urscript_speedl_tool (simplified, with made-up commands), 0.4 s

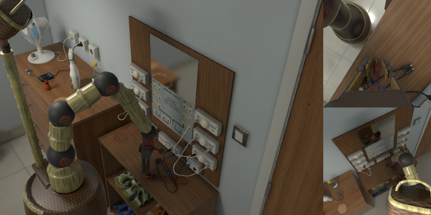R -89 1468 1366, -6 100 1, 26 0 97, 30. Base. Camera 1513, 0 60 80, 100 0 0

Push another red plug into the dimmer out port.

speedl(in_tool([-0.046, 0.004, 0.016, 0.00, 0.00, 0.00]), a=5)
rq_move(217)
set_base([0.000, 0.000, 0.000])
